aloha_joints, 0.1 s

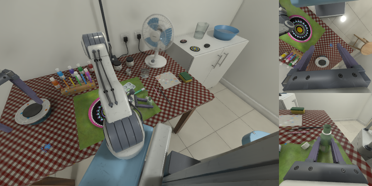R joints 47 62 133 -80 65 17, 259 -481 37, -83 -43 -36, -46 89 0, 32. L joints -48 11 87 0 82 48, 541 -108 361, 0 0 -100, 0 100 0, 80. Torso joints 644. Camera 187 -72 631, 22 -60 -76, -94 -34 0
[-0.844, 0.196, 1.514, 0.000, 1.432, 0.844, 1.00, 0.815, 1.088, 2.325, -1.404, 1.140, 0.289, 0.40, 0.644]

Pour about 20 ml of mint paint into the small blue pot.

[-0.844, 0.196, 1.514, 0.000, 1.432, 0.844, 1.00, 0.815, 1.088, 2.325, -1.404, 1.140, 0.289, 0.31, 0.644]
